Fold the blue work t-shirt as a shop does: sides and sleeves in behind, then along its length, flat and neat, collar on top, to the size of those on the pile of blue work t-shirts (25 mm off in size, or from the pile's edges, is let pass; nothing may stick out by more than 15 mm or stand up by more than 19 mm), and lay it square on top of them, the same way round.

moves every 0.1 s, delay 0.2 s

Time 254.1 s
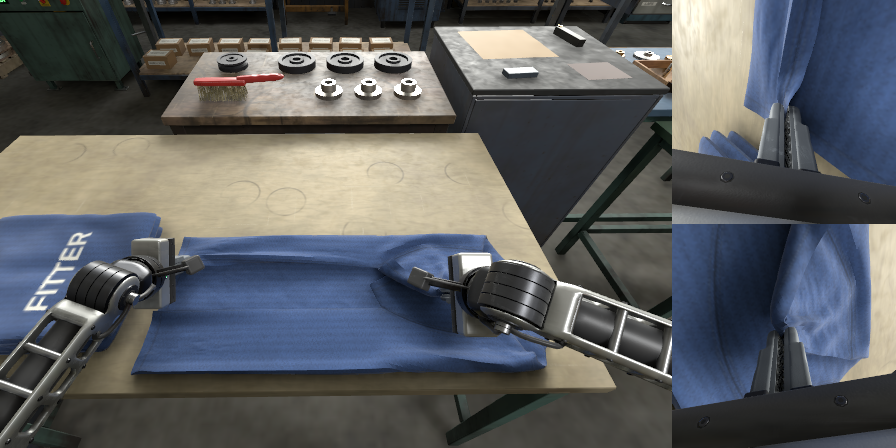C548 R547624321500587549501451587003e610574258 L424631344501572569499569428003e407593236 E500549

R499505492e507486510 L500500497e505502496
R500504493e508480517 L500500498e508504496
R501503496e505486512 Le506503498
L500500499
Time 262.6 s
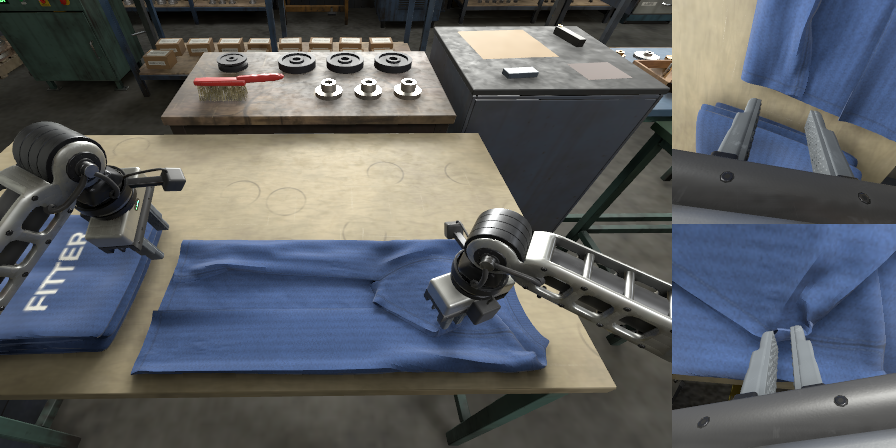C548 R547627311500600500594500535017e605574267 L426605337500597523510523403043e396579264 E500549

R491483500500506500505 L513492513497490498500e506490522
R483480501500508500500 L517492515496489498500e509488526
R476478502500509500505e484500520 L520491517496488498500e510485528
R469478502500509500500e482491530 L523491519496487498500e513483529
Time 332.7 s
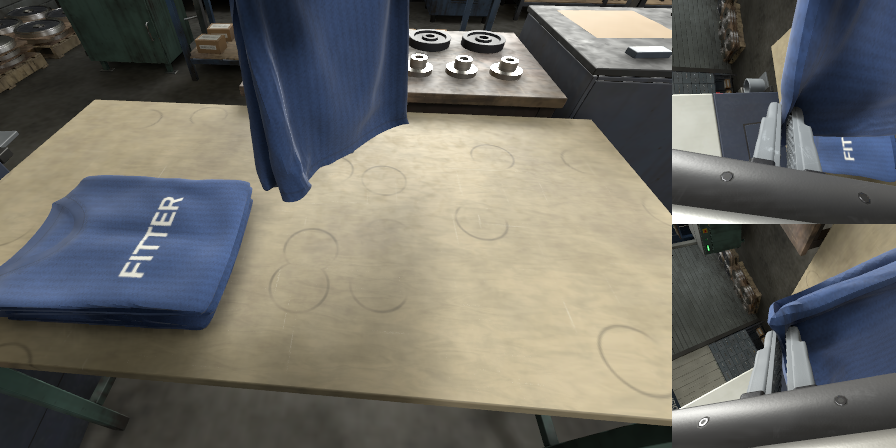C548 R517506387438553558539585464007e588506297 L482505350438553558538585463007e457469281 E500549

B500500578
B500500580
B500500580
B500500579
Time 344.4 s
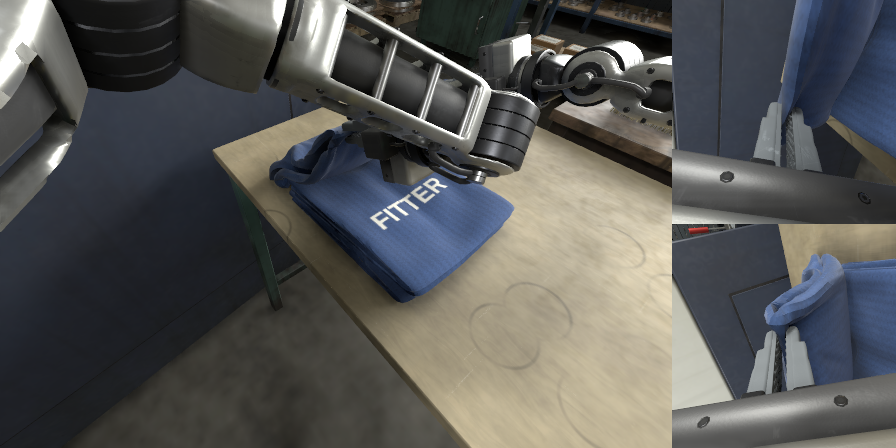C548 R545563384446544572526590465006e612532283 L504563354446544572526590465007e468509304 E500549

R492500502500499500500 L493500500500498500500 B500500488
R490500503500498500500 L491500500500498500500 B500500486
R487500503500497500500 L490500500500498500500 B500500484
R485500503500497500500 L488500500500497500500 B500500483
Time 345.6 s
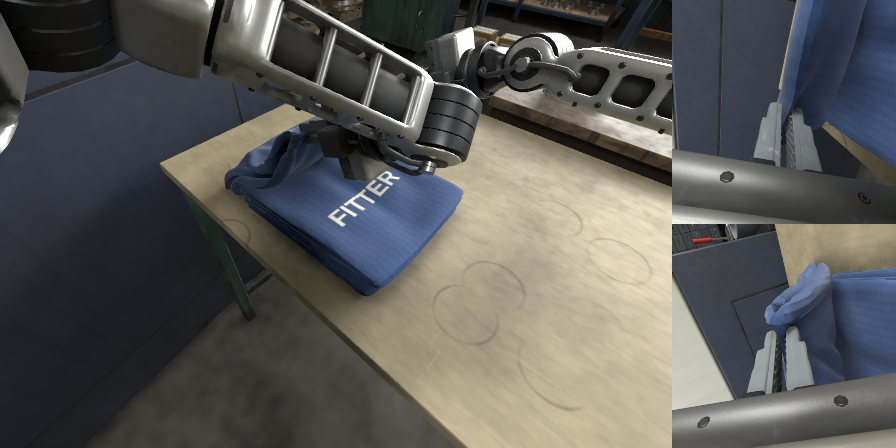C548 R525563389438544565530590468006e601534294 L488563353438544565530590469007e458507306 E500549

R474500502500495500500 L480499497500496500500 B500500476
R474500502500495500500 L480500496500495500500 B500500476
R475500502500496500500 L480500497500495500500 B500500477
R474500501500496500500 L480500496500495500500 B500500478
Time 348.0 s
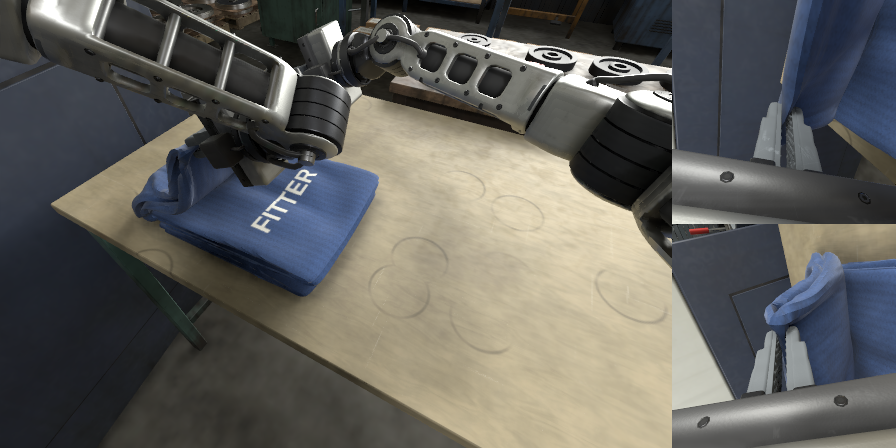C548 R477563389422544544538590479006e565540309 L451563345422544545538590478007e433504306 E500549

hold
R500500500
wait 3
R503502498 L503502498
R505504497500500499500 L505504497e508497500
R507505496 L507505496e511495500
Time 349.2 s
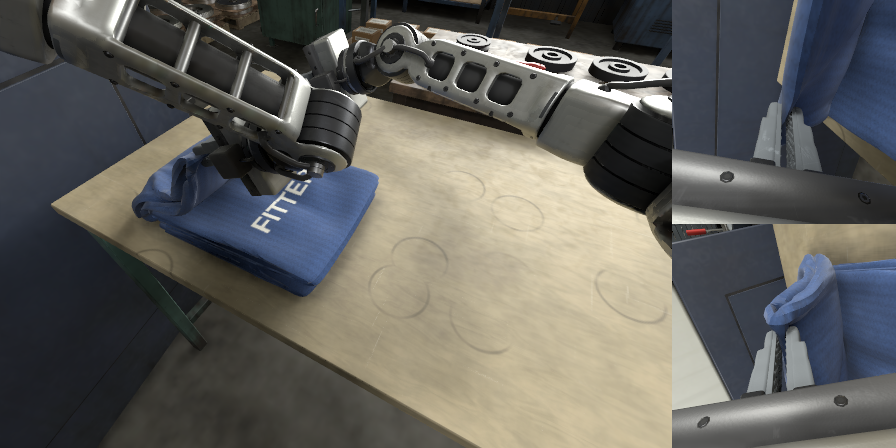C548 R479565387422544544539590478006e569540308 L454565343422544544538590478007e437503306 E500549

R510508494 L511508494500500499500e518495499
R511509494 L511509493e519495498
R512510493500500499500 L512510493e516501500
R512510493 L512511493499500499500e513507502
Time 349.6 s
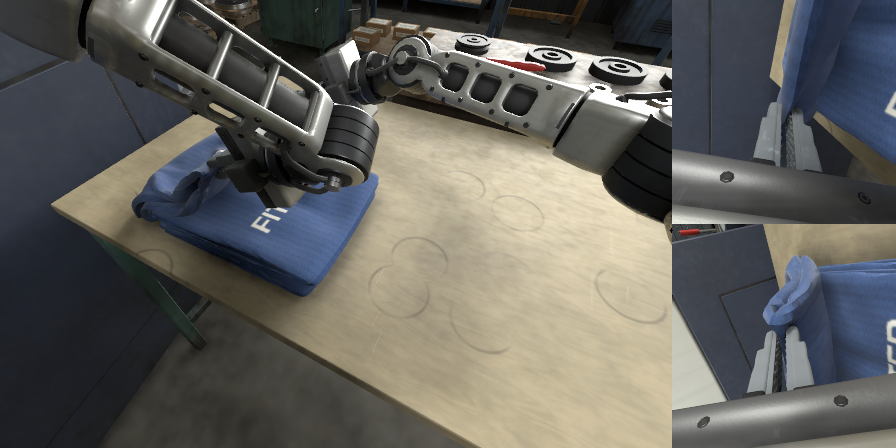C548 R484569385422545543540589478006e573542307 L459569340422545544540589478007e443501306 E500549

R512510493 L512511492
R513512492499500499500 L513511492
R513512492 L514511492
R513512492 L514512492499500499500
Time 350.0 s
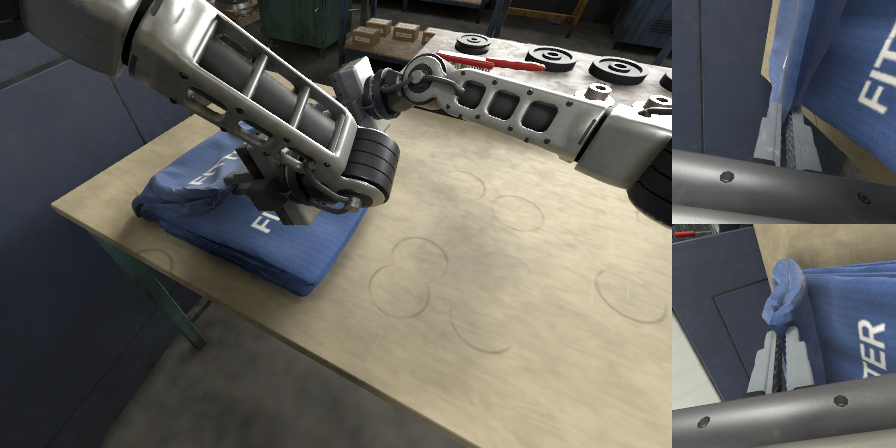C548 R489574381423546543540589477006e579544304 L464574337423546543540589477007e450503306 E500549

R513513493 L513513492
R513513493 L513513492
R513513493500499499500 L513513492500500499500
R513514493 L513513492
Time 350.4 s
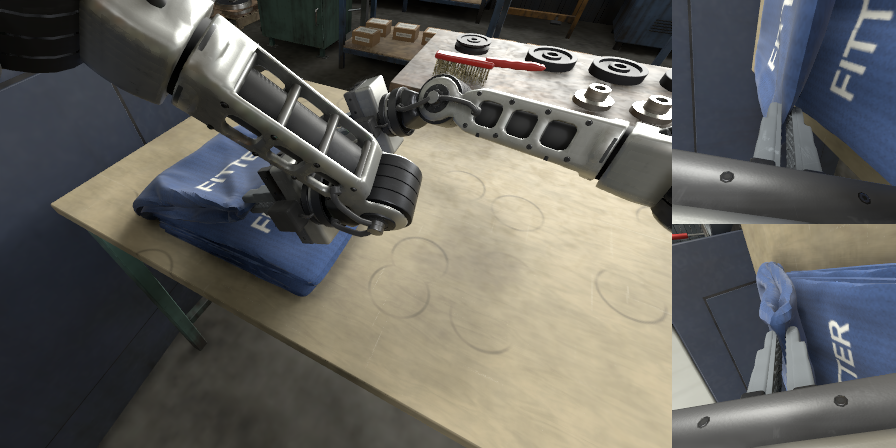C548 R495579378423547543541588477006e585546301 L470579333423547543541588477007e455508307 E500549

R512513492 L513513493
R512512493499500500500 L512513493
R512511494 L511512493499499499500
R510510493500500499500 L511510493
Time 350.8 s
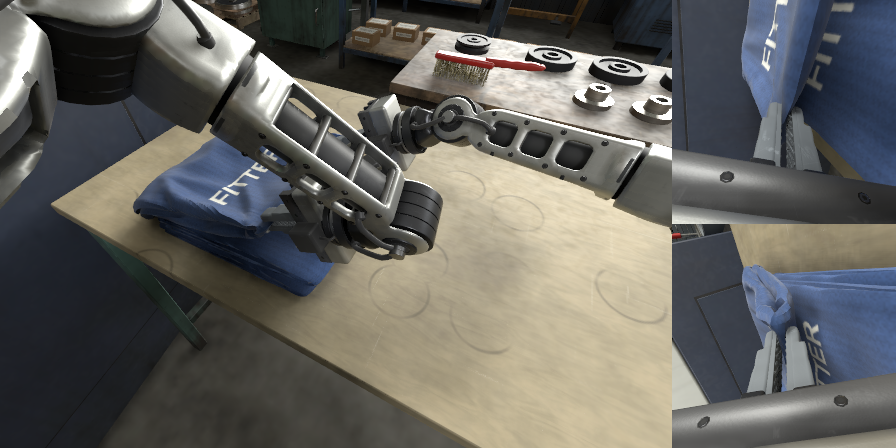C548 R500585375423548542542588477006e590549298 L476585330423548543542588477007e461513307 E500549

R510509494 L511509494
R510508494499500499500 L510508494
R509507495 L509507494500500499500
R508506495 L508506495
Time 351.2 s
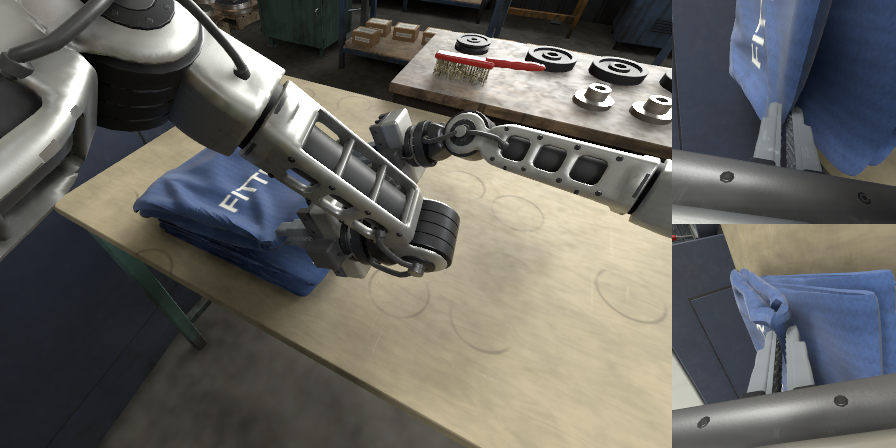C548 R505590372423549542543587477006e593551295 L480590327423549542543587476007e466517307 E500549

R508505496 L507505496
R507505496500500499500 L507505496
R506505496 L507504496499500499500
R505503497 L505503497
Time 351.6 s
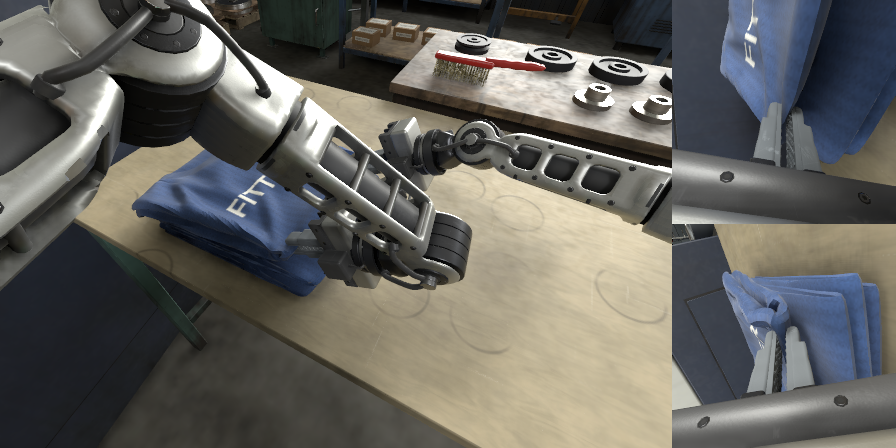C548 R509592370424549542543587476006e596552293 L484592325424549542543587476007e469520306 E500549

R505502498 L504503498
L503502498
hold
hold
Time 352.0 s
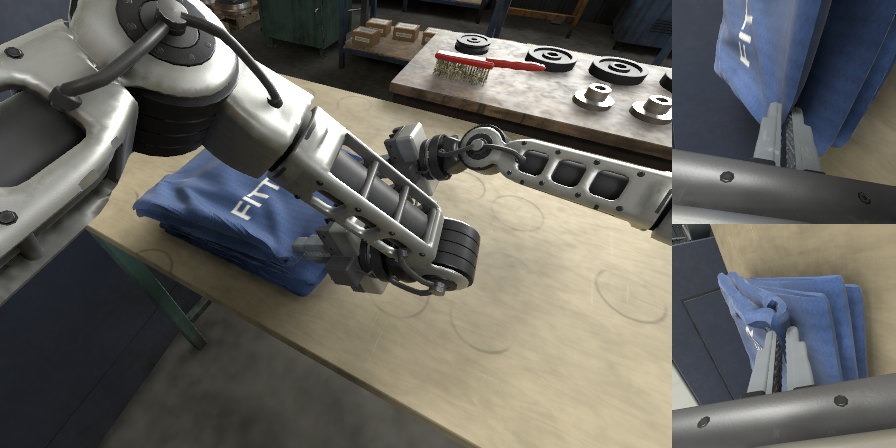C548 R511594369424550542544587476006e598553291 L486594324424550541544587476007e471522305 E500549

L500500500
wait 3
R502500499 L502500499
R503500498499500499500 L503500498
R504501498 L505500497500500499500
R505500498 L505500497499500499500
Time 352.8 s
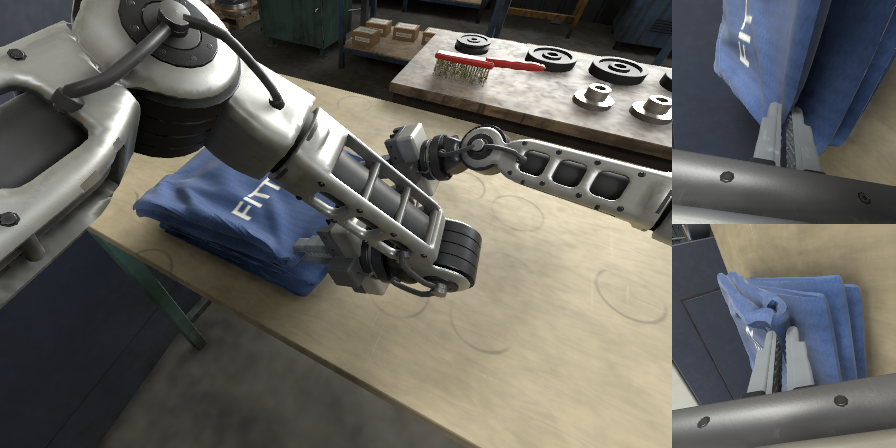C548 R511593368424550542544587476006e598553291 L486594324424550542544587476007e471522305 E500549

R506500497500500499500 L506500497499500499500
R506500497 L506500497
R506500497499499499500 L506500497499500499500
R505500497499499499500 L506500497499499498500
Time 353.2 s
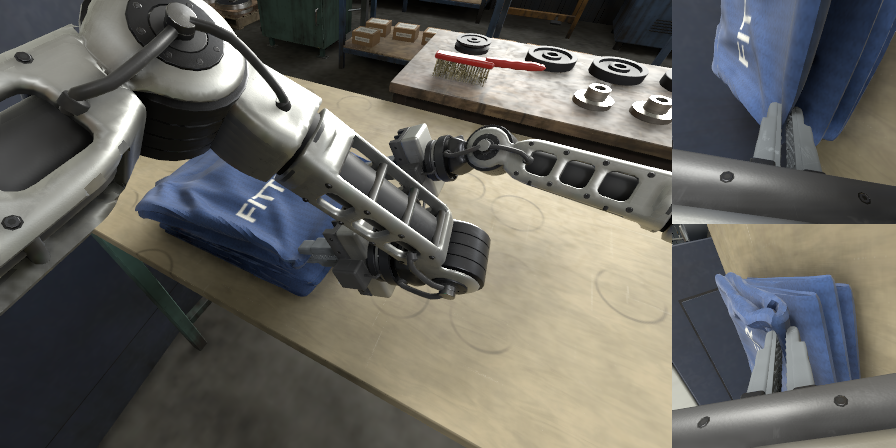C548 R513594367425551541545586475006e600552290 L488594322425551541545586475007e472522305 E500549

R504500498 L505500497
R503500498500500499500 L503500498
L502500499
R501500500
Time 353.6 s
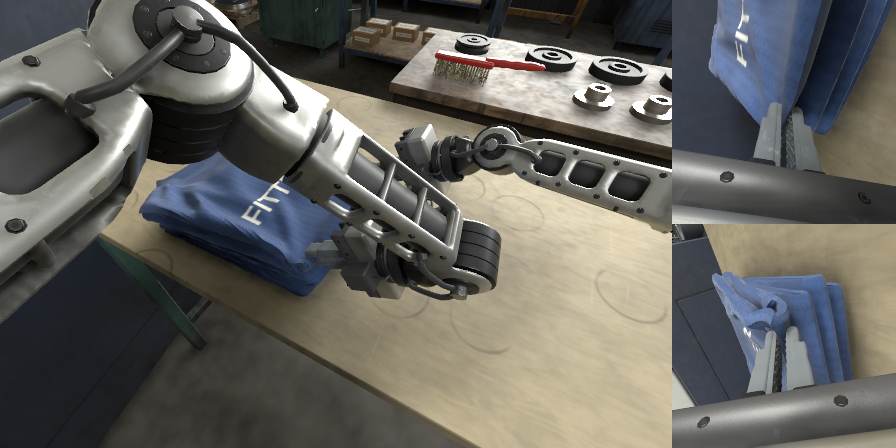C548 R515594366425552540546585475006e601551289 L491594321425553540547585475007e473523304 E500549

hold
hold
hold
Le498502501
Le492511504
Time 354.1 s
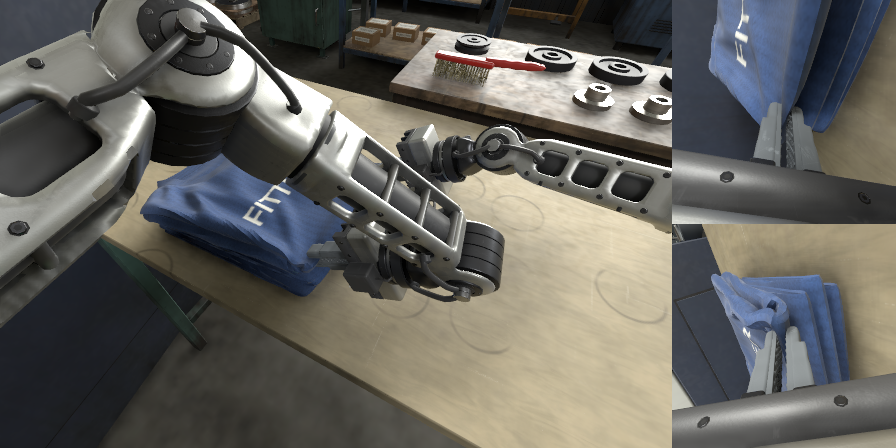C548 R515594366425553540547585475006e602551289 L491594321425553540547585475007e474523304 E500549

Le490516505
hold
hold
hold
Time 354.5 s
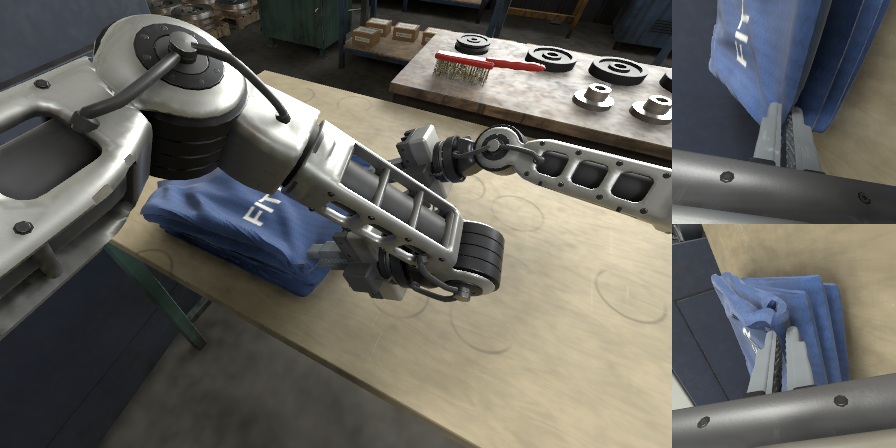C548 R515594366425553540547585475006e602551289 L491594321425553540547585475007e471527305 E500549

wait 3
R499497501500500500511 L499497500500500500511
R498495502500500500521 L497495501500500500521
R497495502 L497495502
R498496501500500500503 L498496502500500500503
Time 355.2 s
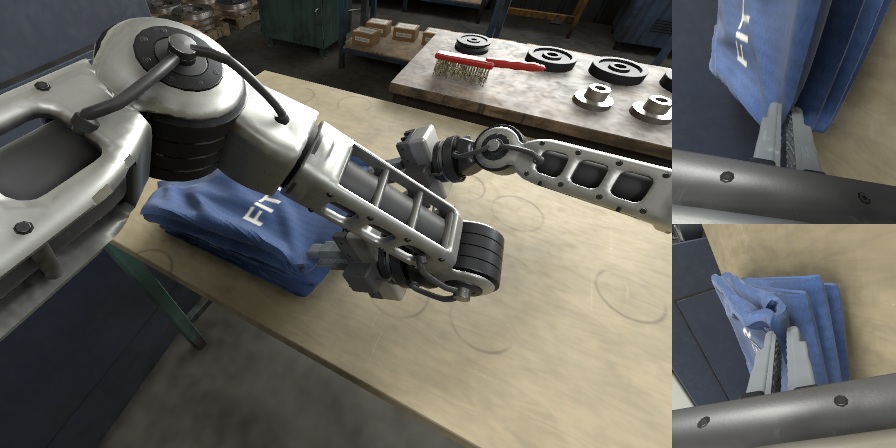C548 R515593366425553540546585475017e601551289 L491593321425553540546585475017e471527306 E500549

R500498500499500499500 L499498500500500499500e499494500
R501499499 L500499499499500499500
R502499499499500498500 L502499499499500499500
R503499498499500497500 L504499499499500498500
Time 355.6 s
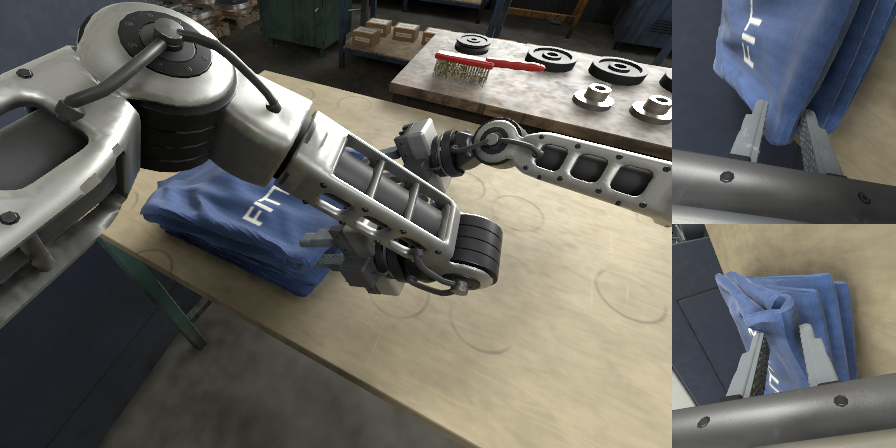C548 R515592366426553540547585474030e601550290 L490592322426553540547585475031e470525306 E500549

R506499497499500497500 L506499497499500497500
R509499495498500497500 L509499495498500496500
R511499493498500497500 L512499493498500496500
R512498493498500497500 L512499493498500497500
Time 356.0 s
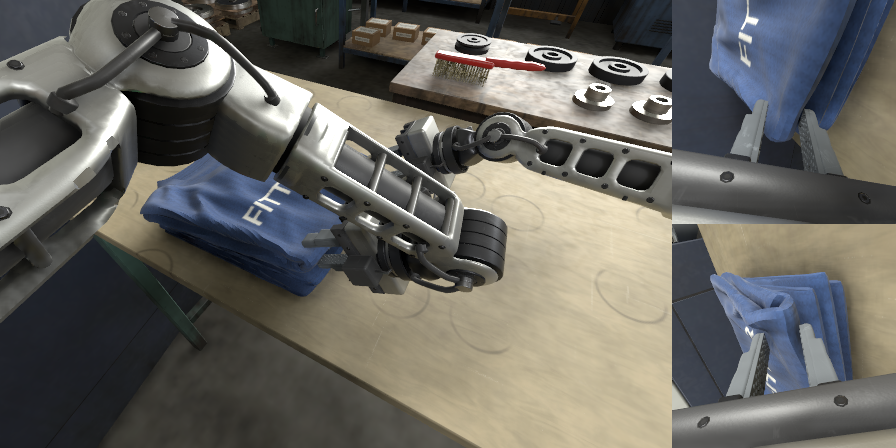C548 R516591366428557539550582473030e602547290 L492591321427556539549583473031e470524306 E500549

R512498494498500496500 L512498493498500496500
R510497495498500495500 L510497494498500496500e503492498
R507496495497500495500 L508495496497500495500e502487498
R506493496497500496500 L506493497497500495500e499487499
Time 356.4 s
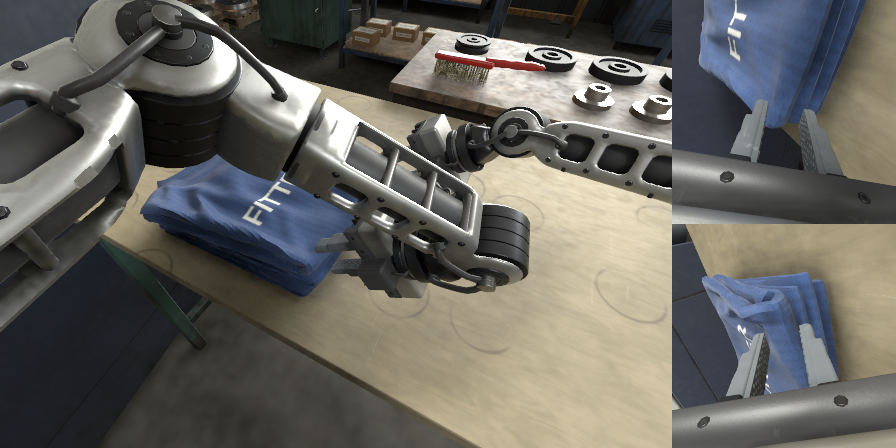C548 R521590363431562538554579471030e605544288 L497590318431562537554579471031e471524305 E500549

R505490497497500495500 L504490498497500495500e496487500
R504485498497500494500 L503486498497500495500e493482500
R502482499497500494500 L503482498497500494500e492478499
R502481499497500494500 L502480498497500494500e490479499
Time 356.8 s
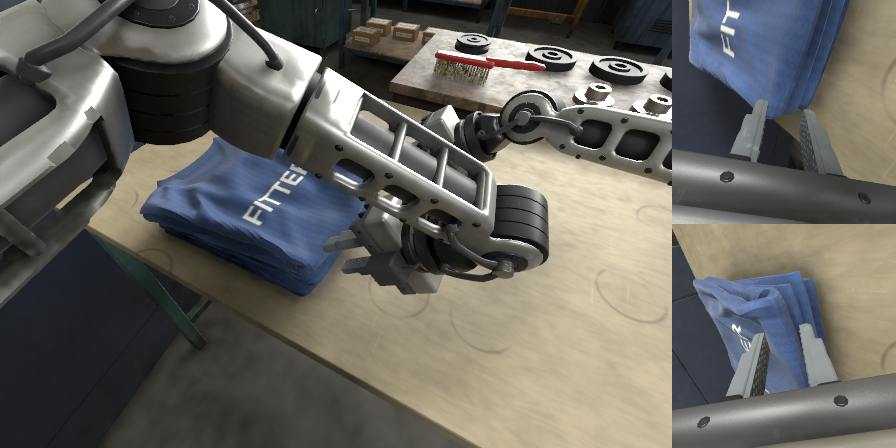C548 R524587361436568535560573467030e606540288 L500587316436568535560573467031e471518305 E500549

R501485499498500495500 L500483499497500496500e489485500
R500490500499500497500 L498485500498501497500e492484498
R500491501499500498500 L497484501498502498500e492479496
R499489502499500498500 L495482501497502498500e490479496
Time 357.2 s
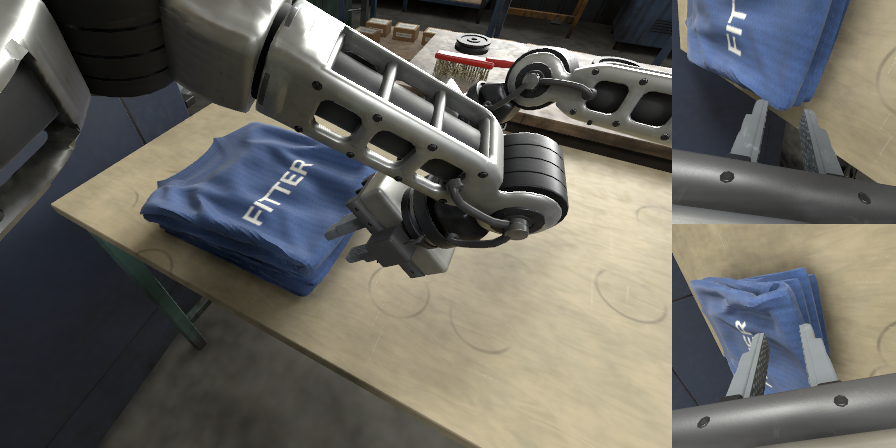C548 R525580361442575532566566465030e606534290 L501579315441575532565567464031e467510305 E500549

R498487503499500498500 L493480501497502497500e486478496
R498486504498500497500 L491478501497503497500e484476494
R498485504498500496500 L489475502497503497500e480478494
R496484504499500496500 L487474503496503497500e477476492
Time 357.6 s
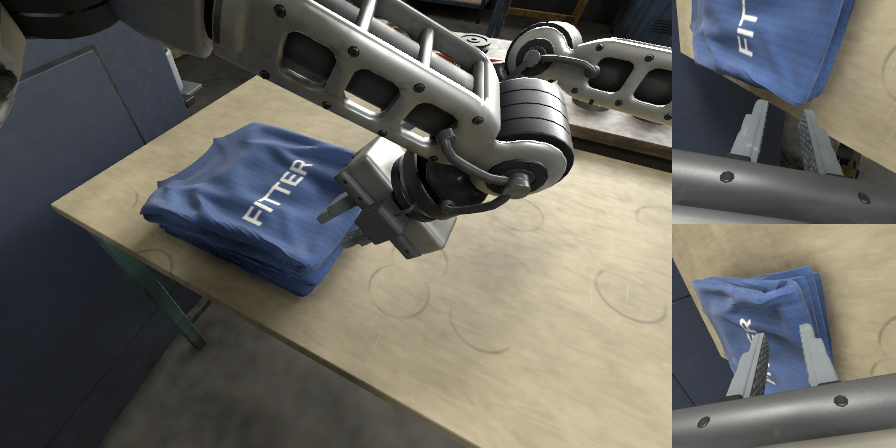C548 R525575361444577531568564463030e604531291 L498572316446578531567562460031e462500303 E500549

R495482505499501497500 L485473504496503497500e476474490
R495481506499501496500 L483472504496503497500e473479491
R495481507498500496500 L482472504496503496500
R493481507498500496500 L480473505496502495500
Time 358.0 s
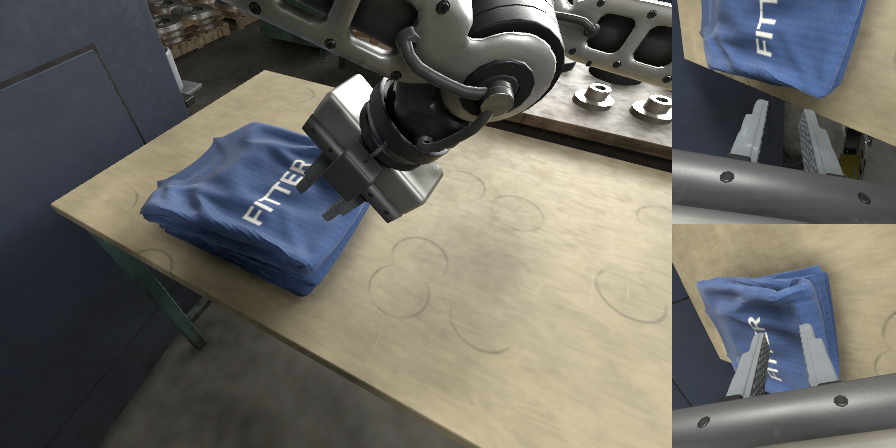C548 R523568363449581529571559462030e601527294 L493560317451582529567557453031e452489299 E500549

R491480507498500496500 L478473506496502495500
R489479508497500495500 L475473506496502496500
R488480510497500495500 L473474507496502496500
R487481511498500496500 L472476509496502496500e468492485
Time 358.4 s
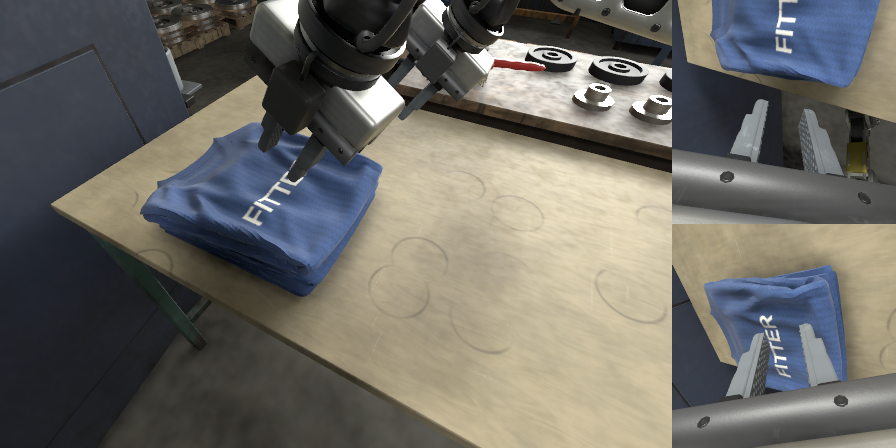C548 R520559366454585527574553460030e594521298 L484548319458587525569549447031e437484296 E500549

R487482511498500496500 L472478509496502496500e471489481
R487483510498500496500 L473479508497502496500e473494484
R486485510498500497500 L474482508497502497500
R487487509499500497500 L476484508497501497500
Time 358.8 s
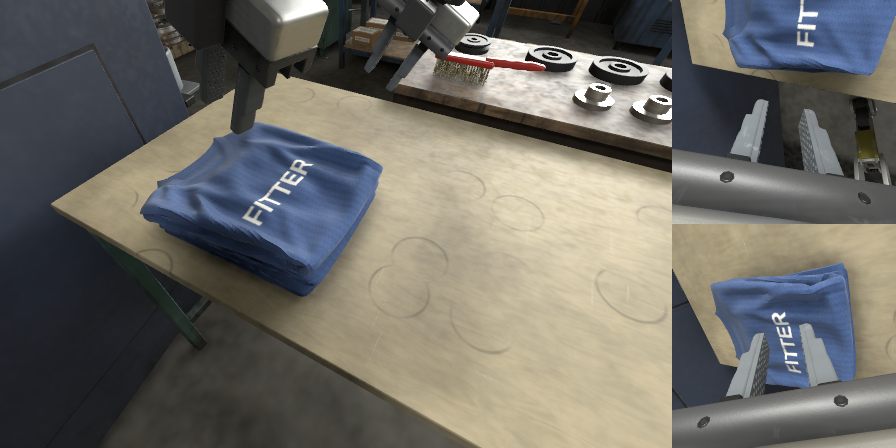C548 R515550371460589523578546458030e582515304 L472537323465591521570541442031e422481290 E500549

R490488508499500498500 L479486507498501498500
R492490507499500498500 L482488505498501498500e488498491
R495494504 L490494503e494496492
L497498501e499498497
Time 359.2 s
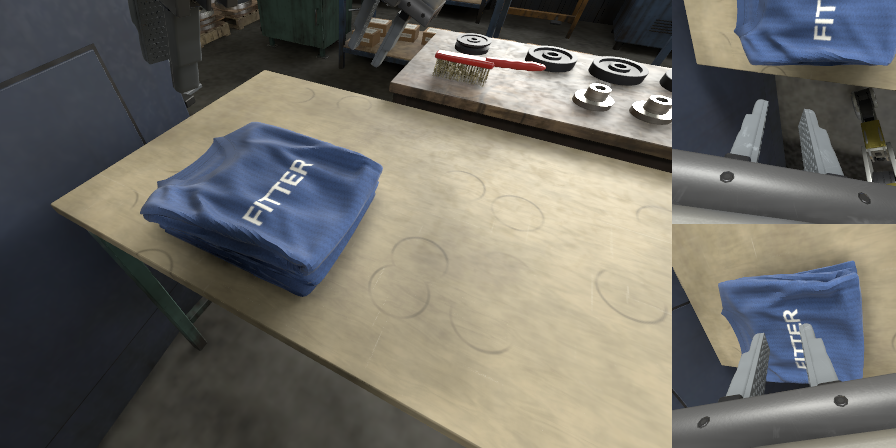C548 R509544375464591521580542457030e571511306 L461530326470594518571535438031e413482286 E500549

hold
hold
hold
R501500500
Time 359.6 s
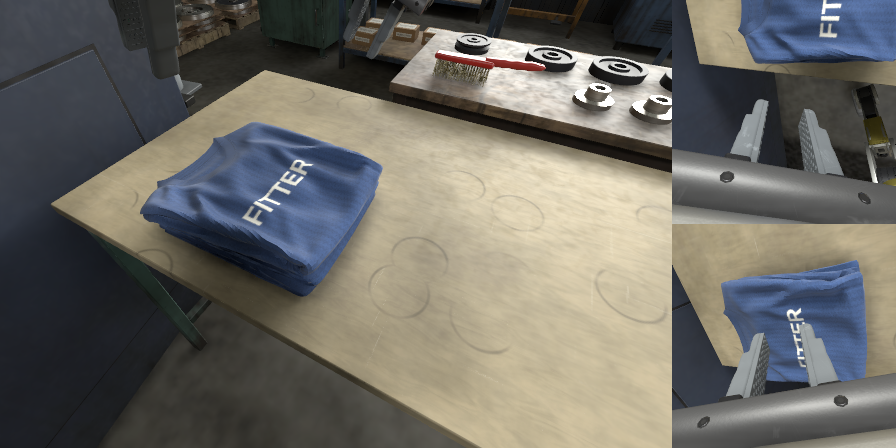C548 R508543376465591521580541457030e567510307 L459528327471594517571533438031e411481284 E500549

B500500501
R501500500500501500500 L499500500 B500500502
R501500500 B500500503
R502500500 L498500499 B500500504
R504500500 L498500499 B500500505
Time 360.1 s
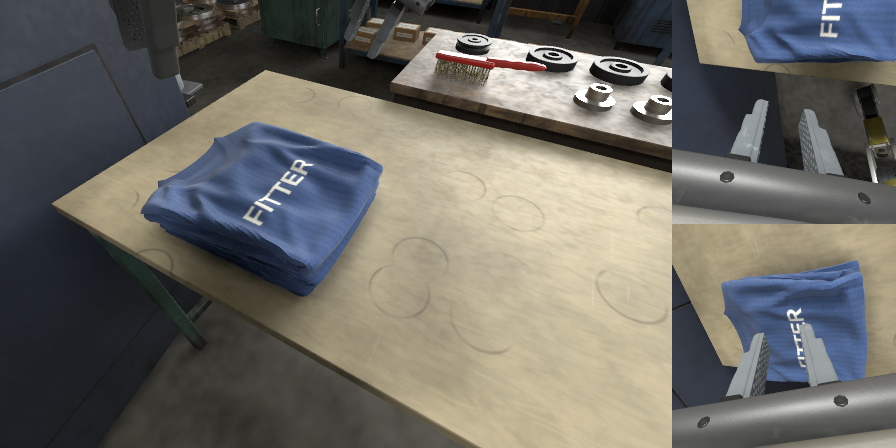C548 R508543376465591521580541456030e567510307 L458528327471594517571533438031e411481284 E500549

R505500500500501500500 L498500499500499500500 B500500506
R505500499 B500500507
R506500499500501500500 L499500500 B500500508
R507500500500501500500 L499500499 B500500508
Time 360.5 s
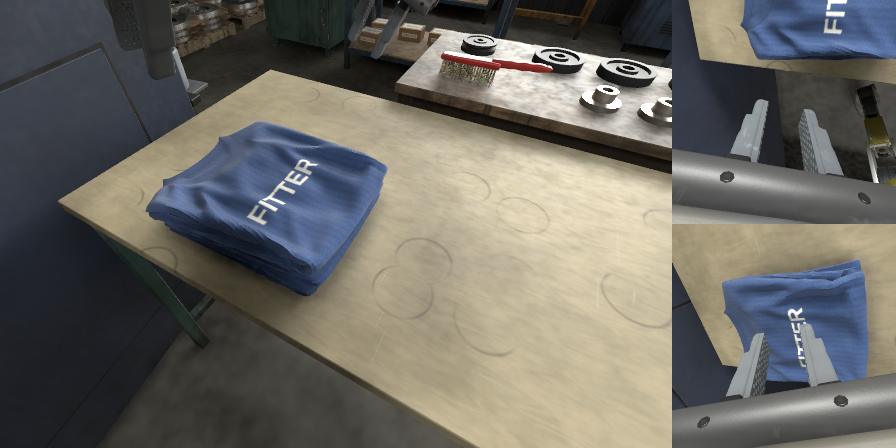C548 R510543376465591521580541456030e569510306 L458528327471594517571533438031e410481283 E500549

R508500500500502500500 L499500499 B500500509
R509500499500502500500 L499500500 B500500510
R510500499500502500500 L498500500500499500500 B500500511
R511500499500502500500 B500500512
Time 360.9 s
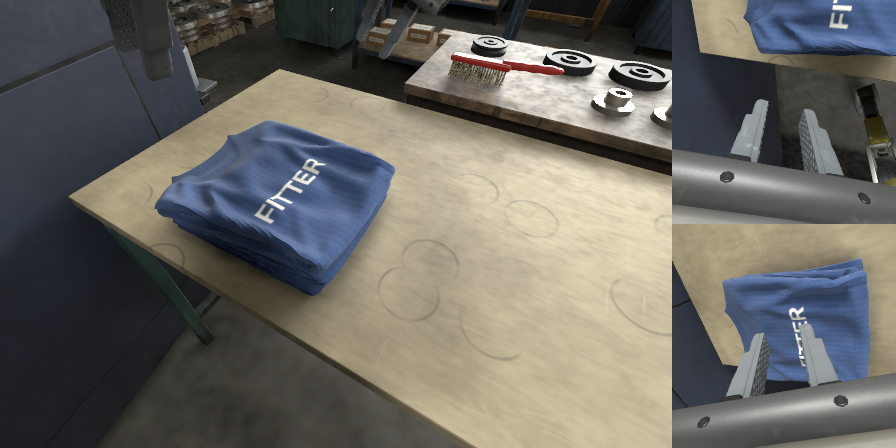C548 R513543376466591522579541454030e572510306 L457528326471594517571533438031e410481283 E500549

R511500499500502500500 L499500499 B500500512
R513500499500502500500 L499500499 B500500513
R513500498500502500500 L499500499 B500500514
R514500498500503500500 B500500515
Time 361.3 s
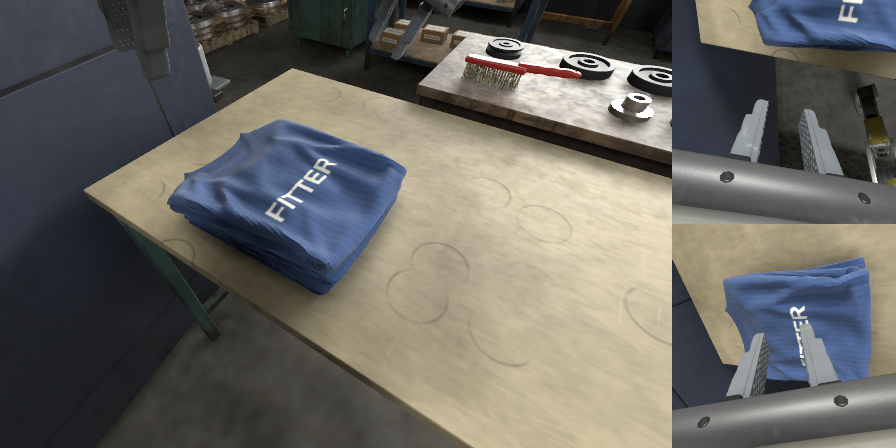C548 R518543375466591523577541451030e576510305 L457528326471594517572533439031e409481283 E500549

R515500498500503500500 L499500500500499500500 B500500515
R516500497500503500500 L498500500 B500500516
R516500497500503500500 B500500517
R516500497500503500500 L499500499 B500500518
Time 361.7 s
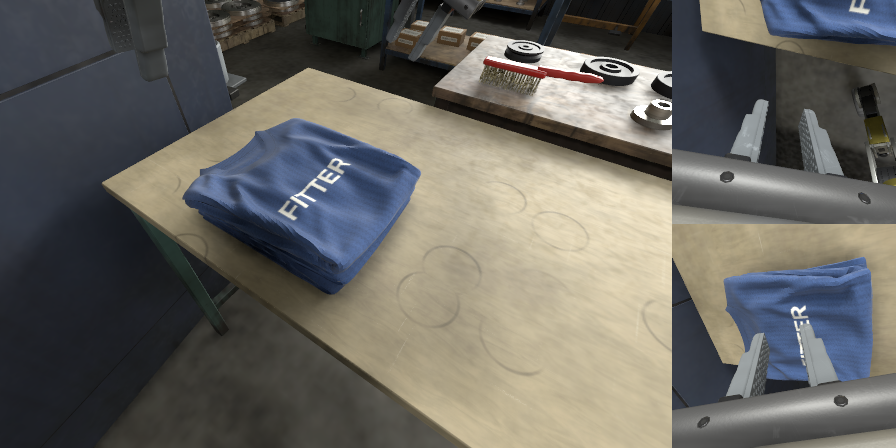C548 R524543374467591525575541448030e581510303 L456528326470594517572533439031e409481283 E500549

R517500497499503500500 L499500499 B500500518
R519500496499504500500 B500500518
R519500495500504500500 L499500500 B500500519
R520500495500504500500 B500500520
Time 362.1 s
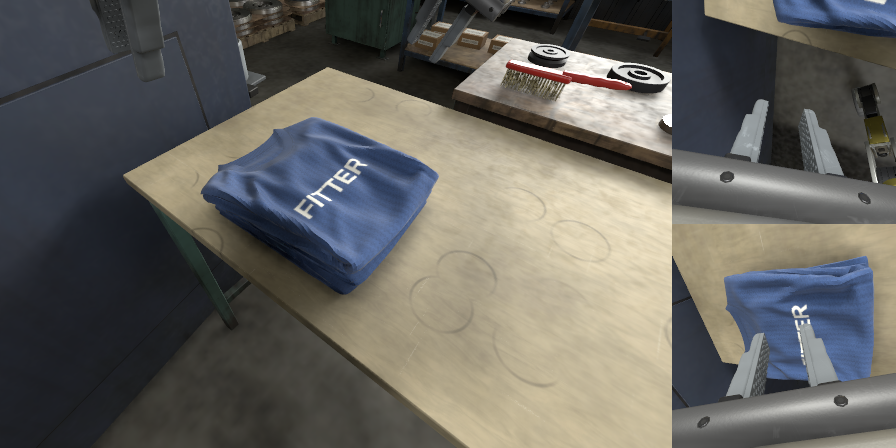C548 R531543373468591526573541445030e587510300 L456528326470594516572533440031e409481282 E500549

R520500495500504500500 L499500499500499500500 B500500521
R521500495500504499500 L499500499 B500500521
R521500494500504499500 L499500500 B500500521
R522500493500504500500 L499500500 B500500521
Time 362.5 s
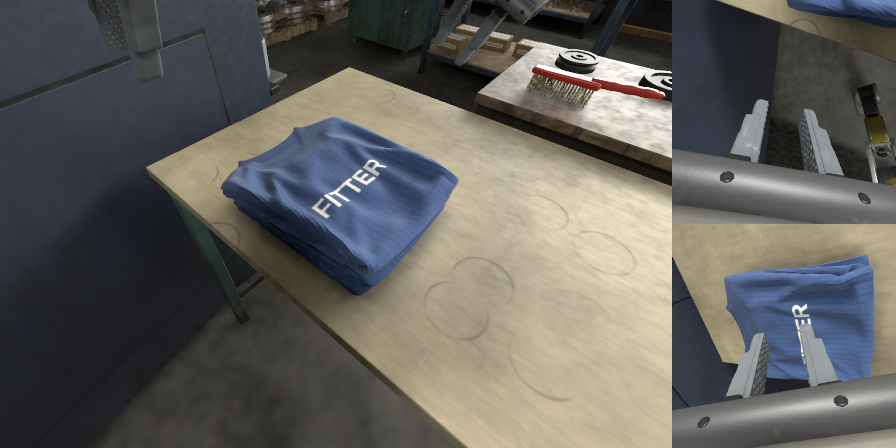C548 R540543371470591528569541440030e594511296 L455528325470594516573533440031e408481282 E500549

R522500492500504500500e516498487 B500500522
R522500492500504500500 B500500523
R521500492500504500500 L499500499 B500500523
R522500492500505500500 B500500523
